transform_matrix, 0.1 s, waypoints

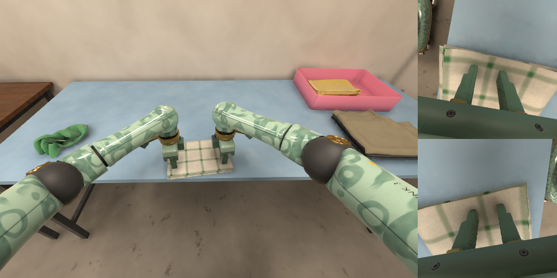R 588 -58 16, -1 -2 -100, -99 -14 1, 29. L 567 131 17, 0 1 -100, 99 13 0, 30. Base. Head 0 45. Camera 159 0 546, 71 0 -71, 0 -100 0
right matrix: 0.137 -0.991 -0.006 0.588 -0.990 -0.137 -0.017 -0.058 0.016 0.008 -1.000 0.016; gripper: 0.029
left matrix: -0.131 0.991 -0.003 0.567 0.991 0.131 0.006 0.131 0.006 -0.002 -1.000 0.017; gripper: 0.030
base: 0.000 0.000 0.000
head: -0.002 0.785

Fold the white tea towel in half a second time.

right matrix: 0.135 -0.991 -0.008 0.578 -0.991 -0.135 -0.018 -0.060 0.017 0.010 -1.000 0.013
left matrix: -0.105 0.994 -0.007 0.561 0.994 0.105 0.006 0.130 0.007 -0.007 -1.000 0.015
head: -0.002 0.779
